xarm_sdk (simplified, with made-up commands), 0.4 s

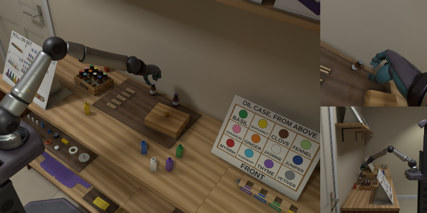R 760 -204 149, 18 -4 -98, 98 -7 18, 29, tips 15 25 124, 24 69 125, 7 69 126, -10 40 66, -21 39 60. Base. Camera -330 -1042 1207, 60 43 -67, 59 -80 2
arm.set_servo_cartesian([760.3, -204.0, 149.1, 169.6, 1.8, 85.7])
arm.set_gripper_position(253)
arm.move_thumb(15.1, 25.2, 124.5)
arm.move_index(23.9, 68.6, 125.2)
arm.move_middle(6.7, 68.9, 125.6)
arm.move_ring(-9.9, 40.5, 65.6)
arm.move_little(-21.1, 38.7, 59.8)
base.move(0.0, 0.0, 0.0)

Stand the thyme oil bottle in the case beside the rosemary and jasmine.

arm.set_servo_cartesian([790.0, -310.9, 149.4, 165.5, 0.5, 70.8])
arm.move_thumb(15.3, 25.3, 124.5)
arm.move_index(24.0, 68.4, 125.3)
arm.move_middle(6.3, 69.2, 125.7)
arm.move_ring(-9.9, 40.4, 65.6)
arm.move_little(-20.8, 38.8, 59.9)
base.move(0.0, 0.1, 0.0)
